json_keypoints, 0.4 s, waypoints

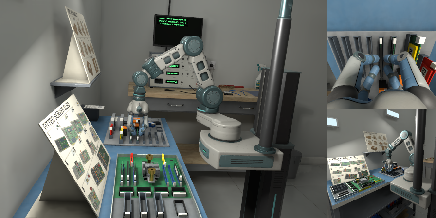R 463 -117 48, 1 0 -100, 70 -72 0, 24, tips 0 -22 157, 22 0 158, 0 22 158, -22 0 157. Base. Camera 513 1277 486, -12 -97 -22, -99 11 7
{"arm": {"points": [462.6, -117.1, 168.0, 447.8, -101.5, 47.9, 478.6, -133.2, 48.1], "thumb": [0.0, -21.6, 157.4], "index": [21.7, 0.0, 157.5], "middle": [0.0, 21.7, 157.5], "ring": [-22.0, 0.0, 157.4]}, "base": [0.0, 0.0, 0.000]}

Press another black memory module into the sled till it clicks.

{"arm": {"points": [462.5, -117.0, 166.9, 451.1, -104.9, 46.9, 475.1, -129.6, 47.0], "thumb": [0.0, -16.6, 157.4], "index": [16.7, 0.0, 157.5], "middle": [0.0, 16.7, 157.5], "ring": [-17.0, 0.0, 157.4]}}
